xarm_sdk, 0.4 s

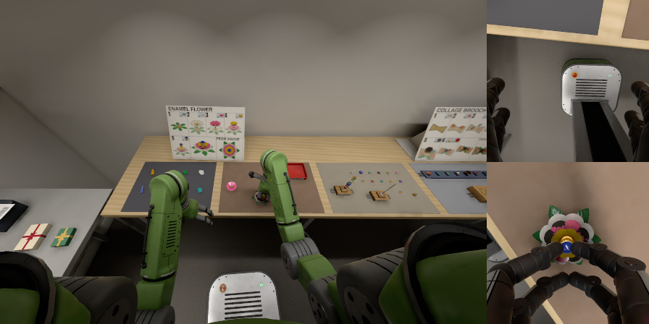R 463 -133 42, 0 1 -100, 89 -46 0, 7, tips 18 -12 146, 18 11 146, -18 7 144, -18 -6 144. L 343 182 104, 0 0 -100, 0 -100 0, 126, tips 18 74 147, 18 -74 147, -18 -74 147, -18 74 147. Base. Camera 107 -4 739, 63 -4 -78, -6 -100 0
right.set_servo_cartesian([462.7, -133.0, 42.3, 180.0, -0.3, 62.4])
right.set_gripper_position(45)
right.move_thumb(18.4, -11.8, 145.8)
right.move_index(18.4, 10.9, 145.5)
right.move_middle(-18.4, 7.4, 144.0)
right.move_ring(-18.4, -6.2, 144.0)
left.set_servo_cartesian([343.1, 181.9, 103.6, 179.9, 0.0, 0.0])
left.set_gripper_position(850)
left.move_thumb(18.4, 74.0, 146.6)
left.move_index(18.4, -74.1, 146.5)
left.move_middle(-18.4, -74.1, 146.5)
left.move_ring(-18.4, 74.1, 146.5)
base.move(0.0, 0.0, 0.0)

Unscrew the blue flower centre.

right.set_servo_cartesian([473.9, -134.5, 38.2, 179.9, 0.0, 102.1])
right.set_gripper_position(0)
right.move_thumb(18.4, -7.1, 144.7)
right.move_index(18.4, 4.1, 143.8)
right.move_middle(-18.4, 6.0, 143.5)
right.move_ring(-18.4, -4.0, 142.9)
left.set_servo_cartesian([343.3, 181.8, 103.5, 180.0, 0.0, 0.0])
